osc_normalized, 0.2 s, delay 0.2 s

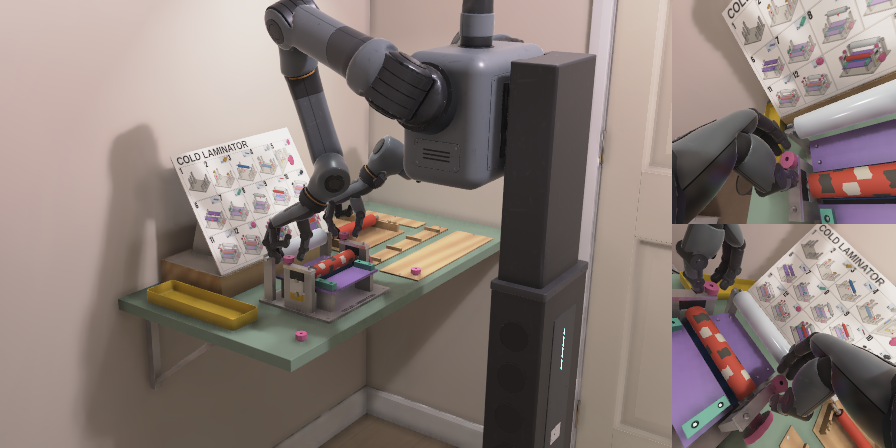R 444 -123 127, 0 0 -100, 93 37 0, 32, tips 16 22 123, 26 70 125, 6 70 125, -13 41 66. L 445 88 128, 0 0 -100, -93 -37 0, 31, tips 17 -23 123, 26 -70 125, 6 -71 124, -13 -41 67. Base. Camera -740 1518 799, 56 -77 -31, -80 -59 0

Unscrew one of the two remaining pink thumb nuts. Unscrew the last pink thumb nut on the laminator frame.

[-0.002, 0.002, -0.006, 0.000, 0.001, 0.008, 0.61, 0.000, -0.034, 0.001, -0.002, -0.025, 0.000, 0.000, -0.027, 0.000, 0.000, 0.000, 0.000, 0.006, -0.004, -0.011, 0.003, 0.001, 0.010, 0.65, 0.000, -0.023, 0.000, -0.002, 0.025, 0.000, 0.000, 0.021, 0.000, 0.000, 0.000, 0.000, 0.000, 0.000, 0.000]
